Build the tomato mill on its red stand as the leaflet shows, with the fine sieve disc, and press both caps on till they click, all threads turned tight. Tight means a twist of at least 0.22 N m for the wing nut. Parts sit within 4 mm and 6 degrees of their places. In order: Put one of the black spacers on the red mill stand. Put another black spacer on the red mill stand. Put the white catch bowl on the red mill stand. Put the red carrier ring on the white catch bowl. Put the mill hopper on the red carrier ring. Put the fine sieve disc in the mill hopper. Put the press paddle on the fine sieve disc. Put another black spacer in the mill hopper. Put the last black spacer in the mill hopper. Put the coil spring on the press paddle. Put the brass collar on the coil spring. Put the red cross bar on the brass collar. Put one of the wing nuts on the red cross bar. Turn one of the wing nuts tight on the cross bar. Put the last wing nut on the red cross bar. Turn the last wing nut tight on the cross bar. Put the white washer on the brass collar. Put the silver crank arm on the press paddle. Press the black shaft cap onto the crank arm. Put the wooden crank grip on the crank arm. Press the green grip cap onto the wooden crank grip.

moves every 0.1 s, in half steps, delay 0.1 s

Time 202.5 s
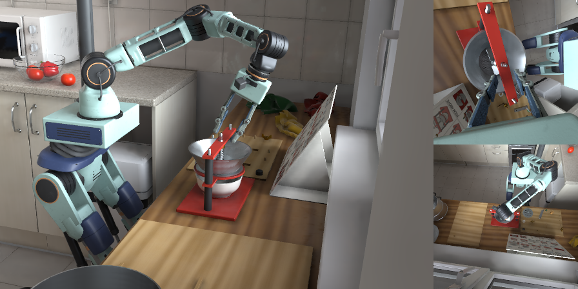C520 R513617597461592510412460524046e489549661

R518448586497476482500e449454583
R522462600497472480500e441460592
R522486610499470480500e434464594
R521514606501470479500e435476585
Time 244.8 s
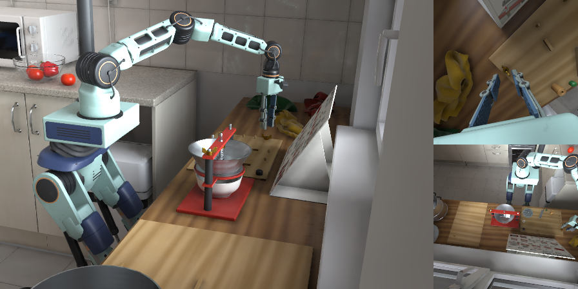C520 R555650717499600500433499426034e470560708

R501520498502502499500
R501540498
R501542498e500526508
R502534499499500498500e500522508
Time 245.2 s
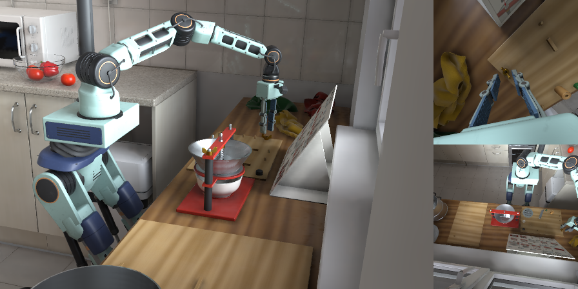C520 R555655717500600501432500427034e471562708

R500526500
R499520498
R500512500
R500506500
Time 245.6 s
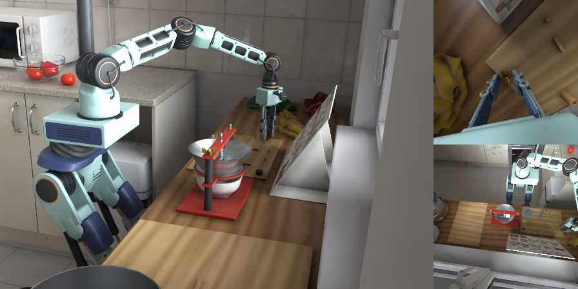C520 R555660717500600500432500427034e471565709

hold
hold
hold
R500500500500500500476
hold
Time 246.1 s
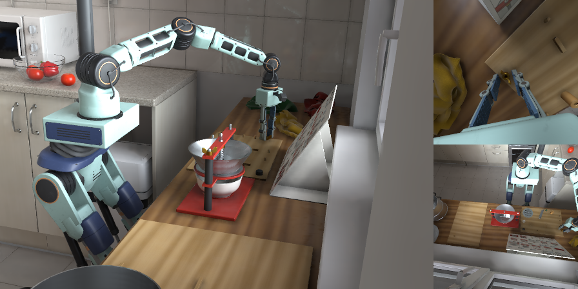C520 R555661717500600500432501427034e471566709

hold
hold
hold
hold
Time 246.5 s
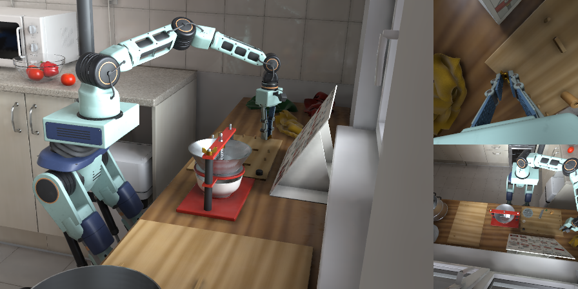C520 R555661717500600500432501427017e471566709

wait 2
R497472490500494500500
R491444475500484500500
R477434442500460500500
R465444412500440500500e475420482
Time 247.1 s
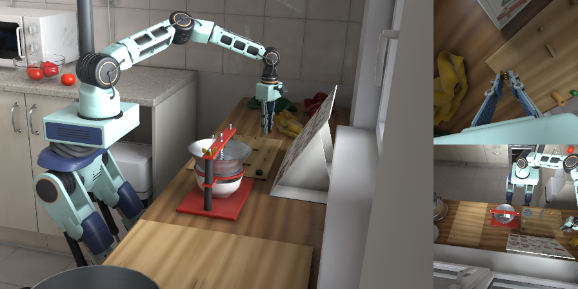C520 R554653713501600501440501420017e470561709

R459448397498430501500e475418474
R458450395496428501500e478420462
R458450395499428502500e482424453
R458450393499428502500e482428447
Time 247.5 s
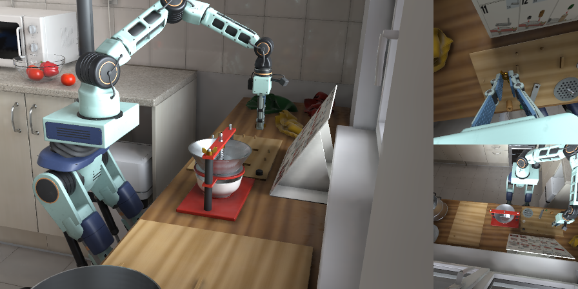C520 R545642691501600501488501401017e463542702

R459448391498426501500e480430441
R460448393496426501500
R460450395496428501500
R460450395498428501500
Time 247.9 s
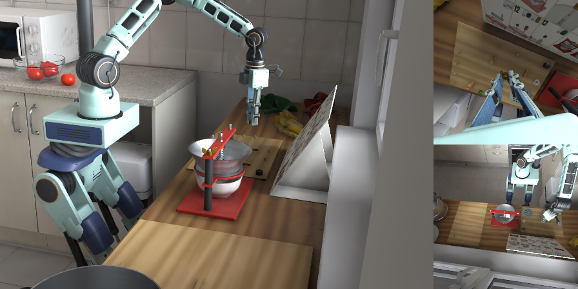C520 R535630668500600501543501410017e459525689

R460448393498428501500
R458448395498428501500e471456435
R458448395499428502500
R460448393496428501500
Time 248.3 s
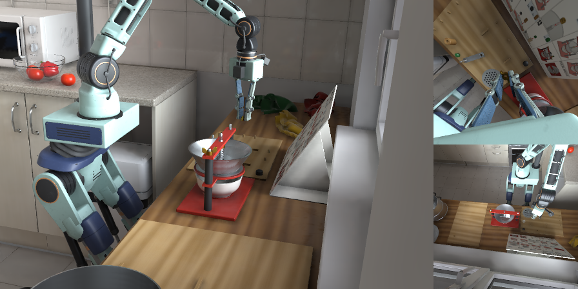C520 R526619645500600501584501446017e452513673

R462454400498434501500
R466462416498442501500
R477480442498458501500
R488496468499476502500
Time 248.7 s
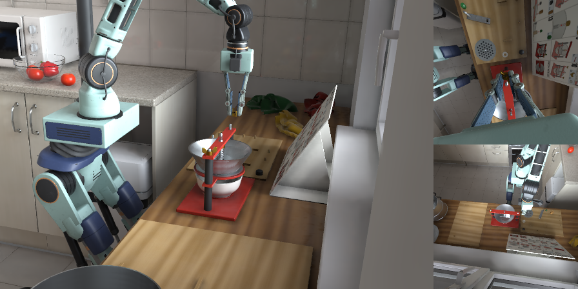C520 R518610625500600501599500490017e445506659

R496502485499490502500
R499502496
hold
hold
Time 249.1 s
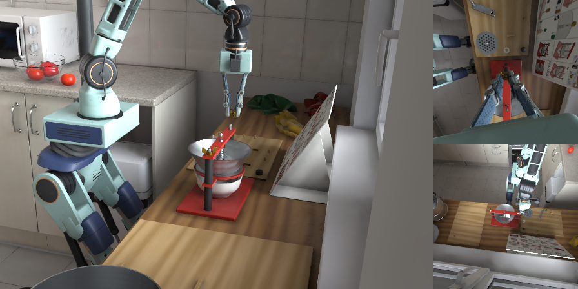C520 R517610622499600500600501497017e445506657

hold
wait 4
R495506483
R491512467e510504497
R493516473e510506499
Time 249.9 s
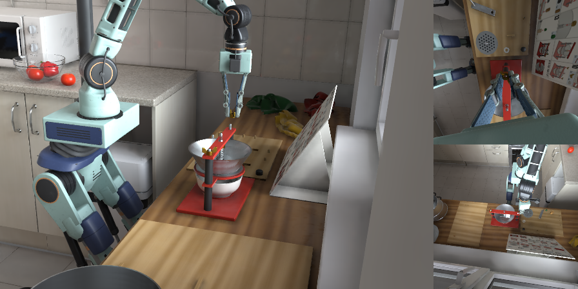C520 R516611621499600500600501497017e445506657

R496518486e509504502
R501516496
R502516499
R500516500
